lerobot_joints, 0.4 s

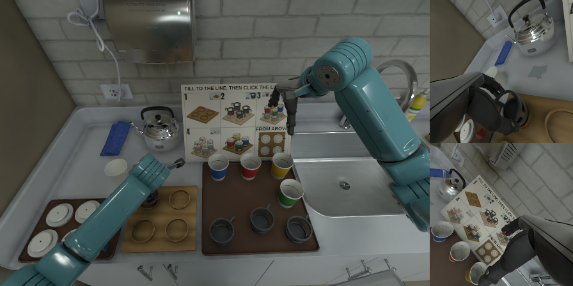R joints 38 38 -19 114 36 -98 29, 491 -284 310, 0 0 -100, 100 0 0, 96, tips 15 -12 123, 21 106 124, 4 106 125. L joints 31 9 -48 86 -10 -96 82, 482 124 95, 1 0 -100, -76 -64 0, 66, tips 15 -6 125, 24 -86 126, 6 -87 125. Torso joints 519. Base. Head -12 47. Camera 97 -17 676, 67 -14 -73, -21 -98 0
{"right_j1.pos": 38.0, "right_j2.pos": 38.5, "right_j3.pos": -19.1, "right_j4.pos": 114.0, "right_j5.pos": 36.3, "right_j6.pos": -97.5, "right_j7.pos": 29.4, "right_grip.pos": 100, "right_thumb_x.pos": 15.0, "right_thumb_y.pos": -12.0, "right_thumb_z.pos": 123.1, "right_index_x.pos": 21.2, "right_index_y.pos": 105.6, "right_index_z.pos": 124.3, "right_middle_x.pos": 4.0, "right_middle_y.pos": 106.3, "right_middle_z.pos": 125.3, "left_j1.pos": 30.8, "left_j2.pos": 8.6, "left_j3.pos": -48.3, "left_j4.pos": 85.9, "left_j5.pos": -9.7, "left_j6.pos": -96.0, "left_j7.pos": 82.4, "left_grip.pos": 69, "left_thumb_x.pos": 15.4, "left_thumb_y.pos": -5.7, "left_thumb_z.pos": 124.8, "left_index_x.pos": 23.9, "left_index_y.pos": -86.2, "left_index_z.pos": 125.5, "left_middle_x.pos": 6.3, "left_middle_y.pos": -86.8, "left_middle_z.pos": 125.1, "t1.pos": 519.4, "forward.pos": 0.0, "left.pos": 0.0, "turn_left.pos": 0.0, "pan.pos": -12.0, "tilt.pos": 47.0}

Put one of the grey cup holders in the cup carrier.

{"right_j1.pos": 38.0, "right_j2.pos": 38.5, "right_j3.pos": -19.1, "right_j4.pos": 114.0, "right_j5.pos": 36.4, "right_j6.pos": -97.5, "right_j7.pos": 29.3, "right_grip.pos": 100, "right_thumb_x.pos": 15.0, "right_thumb_y.pos": -12.0, "right_thumb_z.pos": 123.1, "right_index_x.pos": 21.2, "right_index_y.pos": 105.6, "right_index_z.pos": 124.3, "right_middle_x.pos": 4.0, "right_middle_y.pos": 106.3, "right_middle_z.pos": 125.3, "left_j1.pos": 30.6, "left_j2.pos": 7.5, "left_j3.pos": -47.3, "left_j4.pos": 83.0, "left_j5.pos": -11.0, "left_j6.pos": -96.5, "left_j7.pos": 85.1, "left_grip.pos": 53, "left_thumb_x.pos": 16.4, "left_thumb_y.pos": -25.6, "left_thumb_z.pos": 123.8, "left_index_x.pos": 22.8, "left_index_y.pos": -75.8, "left_index_z.pos": 125.3, "left_middle_x.pos": 6.3, "left_middle_y.pos": -76.4, "left_middle_z.pos": 123.9, "t1.pos": 519.4, "forward.pos": -0.2, "left.pos": 0.2, "turn_left.pos": 0.0, "pan.pos": -12.0, "tilt.pos": 46.9}
